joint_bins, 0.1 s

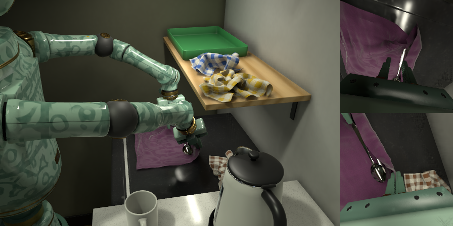R joints 83 -8 -114 41 -106 44 -34, 631 72 54, 43 28 -86, 90 -21 38, 2. L joints 87 34 -107 67 120 -70 -42, 571 234 54, 5 -17 -98, 100 -1 5, 30. Torso joints 386. Base. Camera 348 -768 679, 18 86 -48, 98 -21 -1

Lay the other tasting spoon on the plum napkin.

128 128 128 128 128 128 128 0 133 136 124 144 121 128 139 76 128 128 128 128
